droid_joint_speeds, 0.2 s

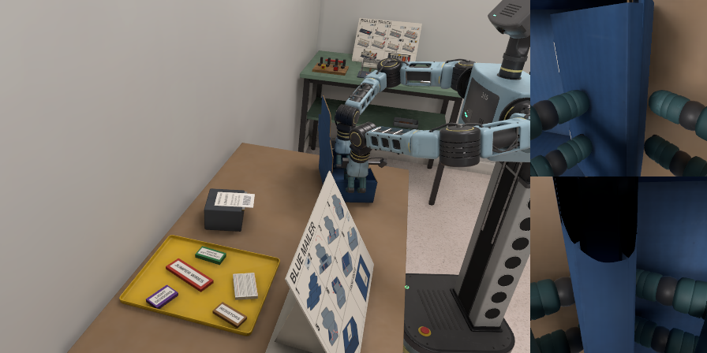R joints 83 36 -104 90 84 -72 -35, 493 -156 0, 0 0 -100, 0 100 0, 6, tips 19 -12 108, 19 10 107, -19 10 107, -19 -12 107. L joints 91 31 -106 90 -80 62 145, 492 59 49, -1 -25 -97, 1 97 -25, 36, tips 19 26 111, 19 -26 110, -19 -26 111, -19 26 111. Torso joints 663. Base. Camera 816 1330 795, -2 -87 -49, -100 1 4

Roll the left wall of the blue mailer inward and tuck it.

[0.00, 0.00, 0.00, 0.00, 0.00, 0.00, 0.00, 0.97, 0.000, 0.000, 0.000, 0.000, 0.000, 0.000, 0.000, 0.000, 0.000, 0.000, 0.000, 0.000, -0.02, -0.48, -0.23, -0.33, -0.21, 0.28, 0.28, 0.67, 0.000, -0.010, -0.005, 0.000, 0.000, 0.000, 0.000, 0.000, 0.000, 0.000, 0.000, 0.000, 0.000, 0.000, 0.000, 0.00]
